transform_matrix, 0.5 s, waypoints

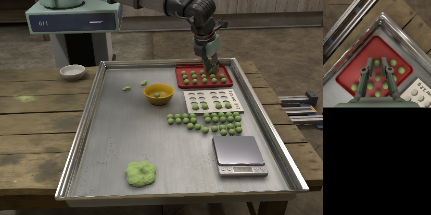R 396 547 30, -25 26 -93, 71 71 0, 21. Camera 1375 340 494, -85 3 -53, 4 100 -2
matrix: -0.660 0.707 -0.253 0.396 0.659 0.707 0.257 0.547 0.360 0.003 -0.933 0.030; gripper: 0.021

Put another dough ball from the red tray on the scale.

matrix: -0.661 0.707 -0.252 0.396 0.662 0.707 0.249 0.547 0.354 -0.002 -0.935 0.030; gripper: 0.015
